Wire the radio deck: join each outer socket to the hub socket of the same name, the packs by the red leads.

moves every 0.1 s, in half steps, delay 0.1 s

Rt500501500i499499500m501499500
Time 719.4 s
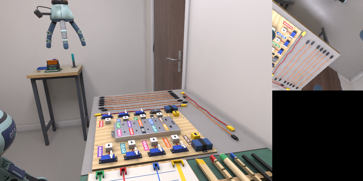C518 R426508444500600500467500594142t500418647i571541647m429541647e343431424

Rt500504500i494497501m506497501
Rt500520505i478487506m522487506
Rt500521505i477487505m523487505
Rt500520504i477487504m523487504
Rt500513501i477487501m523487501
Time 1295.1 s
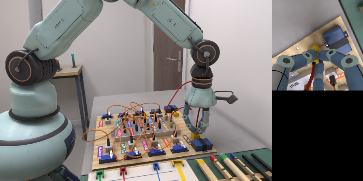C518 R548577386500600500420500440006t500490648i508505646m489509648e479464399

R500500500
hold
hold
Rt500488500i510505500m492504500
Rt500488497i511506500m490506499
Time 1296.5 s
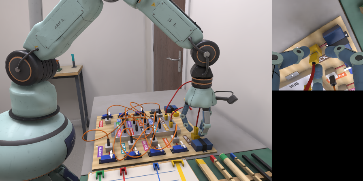C518 R548577386500600500420500440030t500477647i520511646m480512647e479464399

R494488515500472500500
R496488511500462500500
R498490506500458500500
R500492500500460500500
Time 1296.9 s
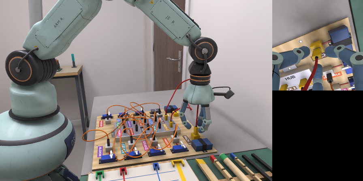C518 R547575388500600500434500425030t500477646i520511646m480512647e478462400

R500492500500464500500
R500494500500478500500
R500498500500492500500
hold
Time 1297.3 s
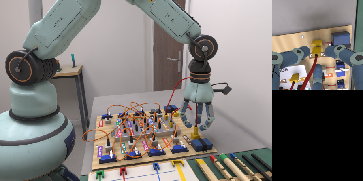C518 R547573388500600500452500412030t500477646i520511646m480512647e477461401

hold
hold
R499500502
R499502504
hold
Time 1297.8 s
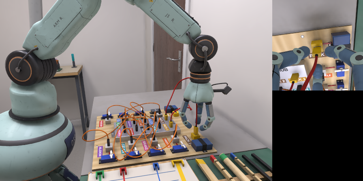C518 R547574388500600500452500412030t500477646i520511646m480512647e477461401

R499500502
hold
hold
hold
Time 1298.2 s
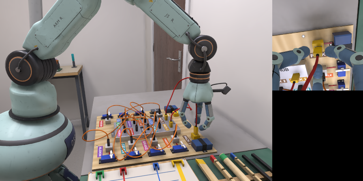C518 R547574389500600500452500412030t500477646i520511646m480512647e477461401

Rt500510500i491495500m509495499
Rt500515500i490495501m510494501
Ri490495501m510494500
Ri492496500m508495500
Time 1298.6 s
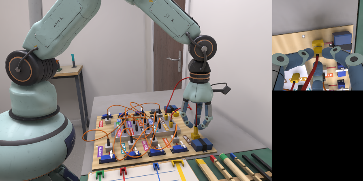C518 R547574389500600500452500412013t500487647i513508647m486508648e477461401

Rt500504500i494497499m505497499
Rt500504499i491494497
Rt500506499i489492495
Rt500506498i487491493
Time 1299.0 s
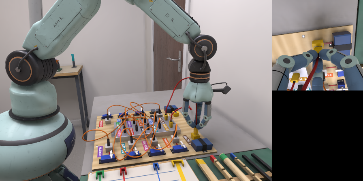C518 R547573389500600500452500412003t500491647i508505648m492505647e477461401

Rt500503498i487491491
Ri487490490
Rt500503496i488490490
Rt500503498
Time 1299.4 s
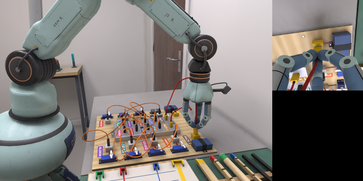C518 R547573388500600500452500412003t500490647i508504647m492505647e477461401

Rt500502499i487490490
hold
R498504499i486491490
R499510497i486492491
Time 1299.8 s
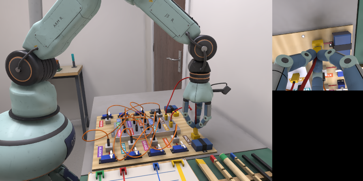C518 R547574389500600500452500412003t500489648i507503646m492504647e477461401

R499514497t500505499i485493492
R498514499500498500500t500508498i485494493m502500499
R498510499500490500500t500510496i486495493m503499498
R498504499501480503500t500512495i486495494m504498498
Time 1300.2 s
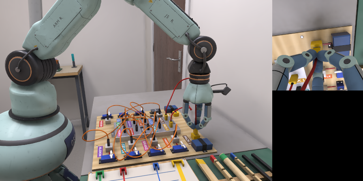C518 R547574388501600500454500411002t500490648i506504646m492505647e477461401

R497504501501476503500t500512494i487493493m505496497
R499504502499484502500t500512493i489492493m503496498
R499504504500508500500
R497504503502534501500
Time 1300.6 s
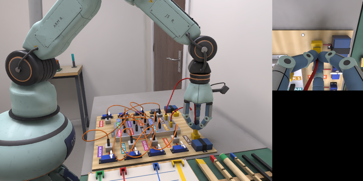C518 R547574388501600499464500407001t500492647i505507647m493506647e478461401

R497504501502546501500
R497504501500538500500t500500499i502496499m500498500
R497504501499504502500
R499506502501474503500i503496498
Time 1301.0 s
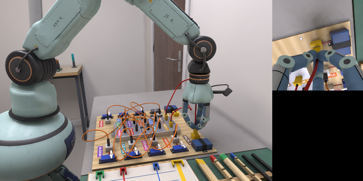C518 R547574388501600500442500419002t500491647i507504647m492506647e477461401

R502510501502478501500t500503498
R500516500t500505497i501497499
R500524500t500507497i500497501m502498499
R498528499
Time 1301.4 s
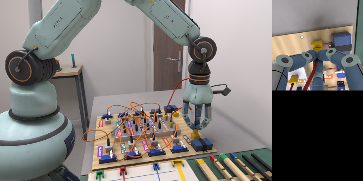C518 R547575388501600500452501412003t500490646i508503645m492505647e478462400

R497528501t500502501i497501503
Rt500503501i494500501m503496498
R495526502t500504501i492499501m504494498
R495522502i492500500m505493496
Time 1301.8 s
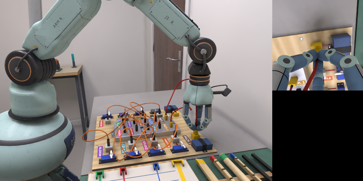C518 R548575388502600500452501412002t500491647i507504646m492506648e478462400

R495516502t500505499i492500500m507491495
R495510502t500505497m508490493
hold
Rt500500497i501501498m502498499
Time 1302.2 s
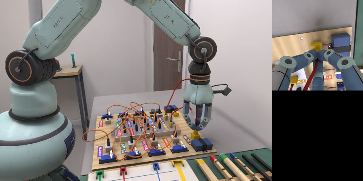C518 R548575388501600500452501412001t500492648i506504648m491506648e478462400

Ri506504499
R495510502t500501499i509506500
Rt500504499i505506499
Rt500505499i502505500m501498498
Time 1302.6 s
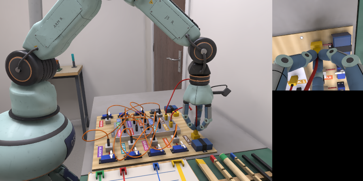C518 R547575388501600500452500412005t500490646i512506647m493505647e478462400

R497498501t500506499i496499500m502497498
R497490501t500506499i495496500m502495497
R498484499t500506499m502496498
R498478499t500503499m501497499
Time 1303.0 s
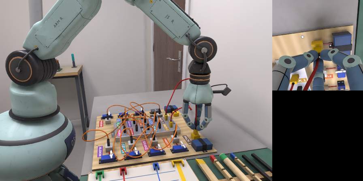C518 R547574388500600500452500412004t500492648i509507647m492506647e478462401

R498476499t500501498i498498500
R499480497
R501490498t500500499
hold
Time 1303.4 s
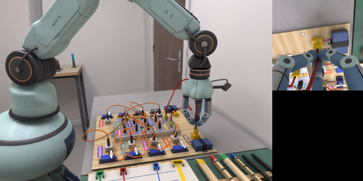C518 R547570388500600500452500412003t500491647i509505647m491504647e476460401

hold
Rt500499499i501500499m500501499
Rt500487498i509505499m491506499
Rt500483500i510506500m489507500
Rt500477503i514508503m486509503
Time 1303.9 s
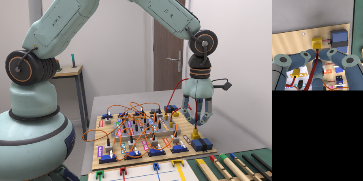C518 R547570388500600500452500412012t500485646i512507646m488507646e476460401

Rt500473503i516510503m483510503
Rt500473501i516510502m483510502
Rt500475499i515509501m484509501
Rt500481498i516509500m484509500
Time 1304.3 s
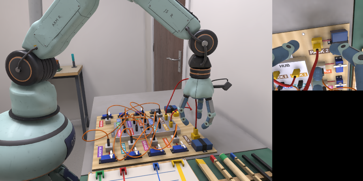C518 R547570388500600500452500412061t500453649i529517649m470518649e476460401

Rt500489498i516509499m484509499
Ri515509498m485509498
Ri513507497m488507497
hold
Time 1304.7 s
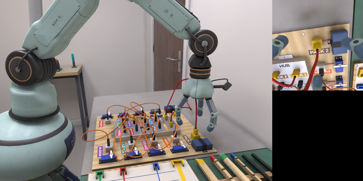C518 R547570388500600500452500412098t500439647i547527648m452528648e476460401

hold
R500478500
R500452500
R500428500
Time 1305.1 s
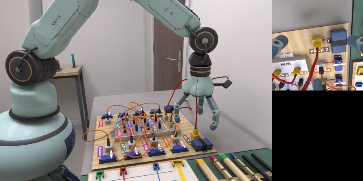C518 R547567388500600500452500412107t500439647i553530647m447531646e475459401

R500414500
R502404501
R500404500
R501406498
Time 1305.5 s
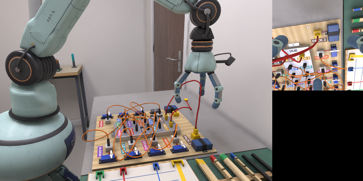C518 R547548388501600500452501412107t500439647i553531647m446531646e469453402

R501412498
R502432501
R502454501
R500478500
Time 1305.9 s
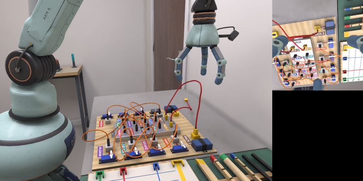C518 R547531388501600500452501412107t500439647i553531647m446531646e464449402

hold
hold
hold
R506502524500480500500t500514500i489494500m511494500
R511504552500456500500
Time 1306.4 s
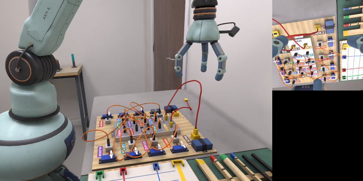C518 R547529388500600500452500412107t500439647i553531647m446531646e463449403

R516506578500436500500i489494500m511494500
R519506592500424500500i490494500m511494500
R520506601501418498500i490494500m510494500
R520508601503418499500t500502500i491495500m509495500
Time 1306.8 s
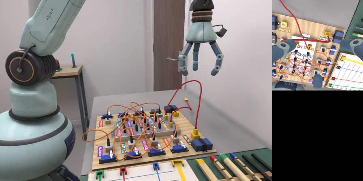C518 R550530403500600500494500400080t500452647i541524647m459524646e465450408

R522510601503418499500t500510500i496498500m504497500
R522516601501418498500t500504499i496498499m504497499
R521528599501418498500t500516497i481489494m519489494
R518542594500422500500t500504499i495497499m505497499
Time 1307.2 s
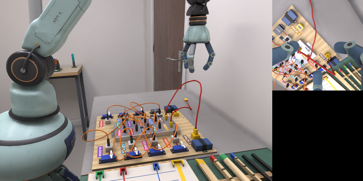C518 R554532426501600501554500416063t500459647i534519646m466519646e469453416

R516554588502426501500t500517496i482489494m518490494
R517562582503432499500t500497502i509505503m491505503
R515568580503434497500
R514572577501436498500
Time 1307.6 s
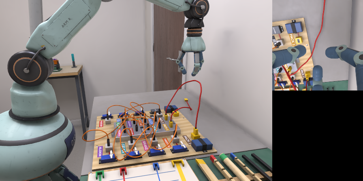C518 R558544445500600501591501458034t500471644i520511643m480511643e476461424

R514572577501438498500
R516574578501436498500
R516572578501436496500
R514572572501440498500
